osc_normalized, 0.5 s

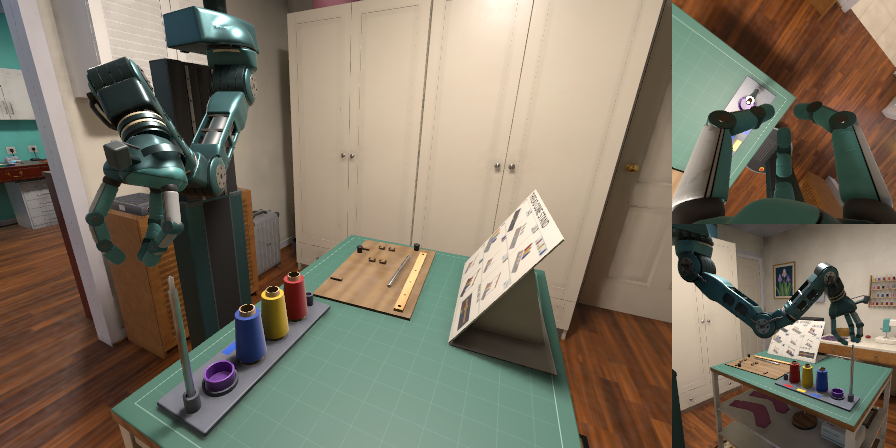R 398 -478 274, 6 -33 -94, -98 -21 1, 27, tips 0 -22 152, 19 11 153, -19 11 152. Base. Camera 838 -670 452, -50 80 -32, 85 53 0

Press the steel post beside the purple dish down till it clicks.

[0.152, 0.031, 0.015, 0.322, -0.017, -0.455, 0.63, 0.000, 0.000, 0.000, 0.000, 0.000, 0.000, 0.000, 0.000, 0.000, 0.000, 0.000, 0.000]
